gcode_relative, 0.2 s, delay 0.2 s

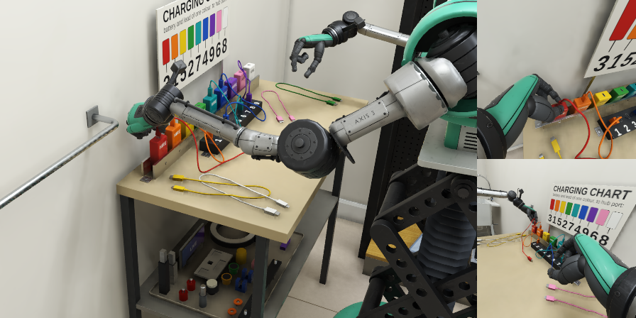R 454 -299 163, 6 63 -78, 78 45 42, 14, tips 15 26 125, 15 67 125, 7 44 74, -9 40 66, -22 39 59. L 674 134 117, 0 -63 -78, -100 -1 1, 1, tips 16 -35 124, 17 -57 126, 6 -45 62, -10 -44 56, -22 -42 51. Base. Camera 17 1188 744, 33 -80 -50, -91 -40 4

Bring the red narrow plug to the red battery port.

T1 G91 G1 X0.0 Y0.0 Z0.0 A0.0 B0.0 C0.0 S14.3
T2 G91 G1 X3.3 Y0.1 Z2.7 A-0.3 B-0.4 C0.9 S0.0
